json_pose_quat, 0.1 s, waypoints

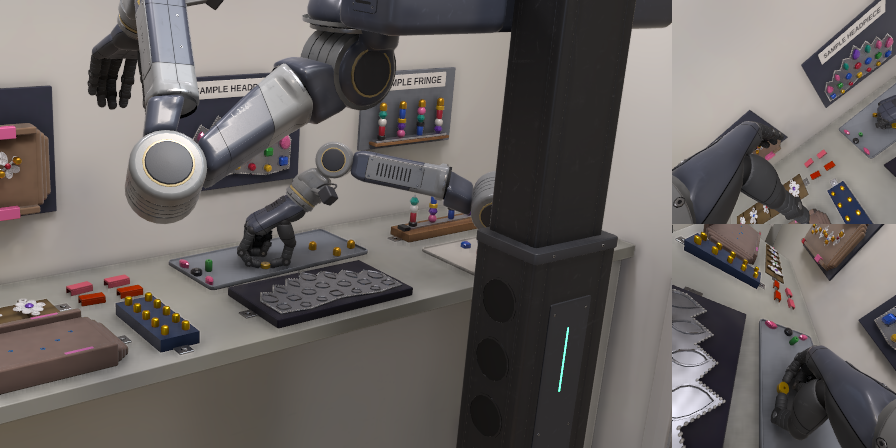R 423 127 821, 2 5 -100, 39 92 5, 6, tips 18 31 107, 18 60 109, 6 44 74, -10 41 66, -21 39 60. L 354 402 1149, 0 0 -100, -100 0 0, 96, tips 15 12 123, 21 -106 124, 4 -106 125, -13 -107 122, -28 -104 102. Base. Camera -941 947 1434, 77 -55 -31, -57 -82 6
{"right": {"position": [0.423, 0.127, 0.821], "rotation": [0.003, 0.201, 0.979, 0.026], "gripper": 0.006, "thumb": [0.018, 0.031, 0.107], "index": [0.018, 0.060, 0.109], "middle": [0.006, 0.044, 0.074], "ring": [-0.010, 0.041, 0.066], "little": [-0.021, 0.039, 0.060]}, "left": {"position": [0.354, 0.402, 1.149], "rotation": [0.002, 0.707, -0.707, 0.000], "gripper": 0.096, "thumb": [0.015, 0.012, 0.123], "index": [0.021, -0.106, 0.124], "middle": [0.004, -0.106, 0.125], "ring": [-0.013, -0.107, 0.122], "little": [-0.028, -0.104, 0.102]}, "base": [0.000, 0.000, 0.000]}

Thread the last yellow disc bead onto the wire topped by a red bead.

{"right": {"position": [0.423, 0.128, 0.820], "rotation": [0.004, 0.205, 0.978, 0.025], "gripper": 0.002, "thumb": [0.018, 0.033, 0.105], "index": [0.018, 0.057, 0.106], "middle": [0.006, 0.044, 0.071], "ring": [-0.010, 0.041, 0.063], "little": [-0.021, 0.039, 0.058]}, "left": {"position": [0.355, 0.402, 1.149], "rotation": [0.001, 0.707, -0.707, 0.000]}}
